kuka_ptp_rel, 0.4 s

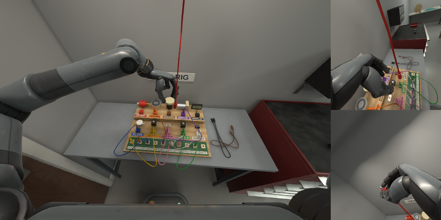R joints 114 70 -42 102 93 -71 116, 477 -18 832, 22 91 -34, 97 -24 0, 7, tips 17 34 124, 25 59 125, 6 57 124, -14 43 56. L joints 69 61 -52 121 98 -59 25, 482 -14 323, -28 -20 -94, -59 81 0, 37, tips 17 -20 124, 26 -73 125, 6 -74 124, -13 -40 66. Torso joints 748. Base. Head 0 49. Camera 128 0 640, 66 0 -75, 0 -100 0

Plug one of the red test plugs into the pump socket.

R: PTP_REL {A1 0.08, A2 -0.14, A3 -0.08, A4 -0.05, A5 -0.09, A6 -0.02, A7 0.06}
R: GRIP(0.0)
L: PTP_REL {A1 0.14, A2 -0.78, A3 -0.78, A4 1.42, A5 -1.90, A6 0.65, A7 2.39}
